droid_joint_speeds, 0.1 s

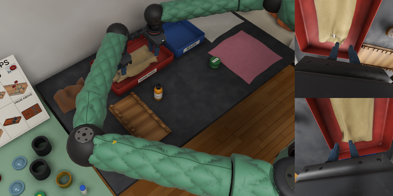R joints 88 19 -94 81 88 -85 -29, 876 33 81, 0 0 -100, 100 1 0, 30. L joints 87 41 -92 89 87 -86 -41, 875 220 82, 1 0 -100, -100 0 -1, 30. Torso joints 668. Base. Camera 106 683 1091, 46 -37 -81, -62 -78 0

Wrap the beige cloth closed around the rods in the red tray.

[0.01, 0.06, 0.01, 0.09, 0.00, -0.01, 0.03, 0.73, 0.01, 0.04, -0.01, 0.05, 0.01, -0.06, 0.01, 0.73, 0.000, 0.000, 0.000, 0.00]
